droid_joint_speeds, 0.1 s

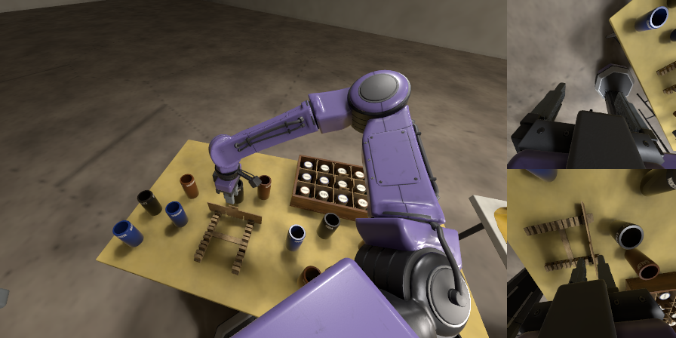R joints 120 35 49 109 -52 -73 37, 468 -148 155, 1 0 -100, 70 -71 0, 24. L joints 170 89 29 123 -29 -133 84, 379 377 302, 0 0 -100, 0 -100 0, 94. Torso joints 768. Base. Head -29 49. Camera 119 -38 702, 58 -32 -75, -48 -87 0

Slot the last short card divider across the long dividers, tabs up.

[-0.19, -0.08, -0.06, -0.06, -0.22, 0.20, 0.00, 0.75, 0.00, 0.00, 0.00, -0.01, -0.01, 0.01, -0.02, 0.00, -0.001, 0.000, 0.000, 0.00, 0.00, 0.00]
